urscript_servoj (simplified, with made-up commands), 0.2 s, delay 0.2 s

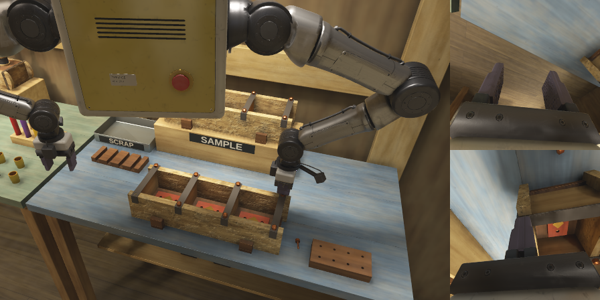R joints -10 73 -69 128 13 -55 5, 93 -343 131, 0 0 -100, -95 31 0, 0. L joints -3 79 -68 137 22 -60 75, 129 345 189, 0 0 -100, 0 -100 0, 61. Torso joints 631. Base. Camera -714 -141 888, 80 -2 -60, 0 -100 2
right: servoj([-0.1670, 1.2821, -1.2077, 2.2358, 0.2188, -0.9674, 0.0853])
right: rq_move(255)
left: servoj([-0.0518, 1.3869, -1.1863, 2.3837, 0.3800, -1.0414, 1.3012])
left: rq_move(90)
set_torso([0.631])
set_base([0.000, 0.000, 0.0000])

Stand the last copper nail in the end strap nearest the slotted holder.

right: servoj([-0.3003, 1.3462, -1.1536, 2.2834, 0.1337, -0.9352, 0.5264])
right: rq_move(198)
set_base([0.000, 0.000, -0.0001])
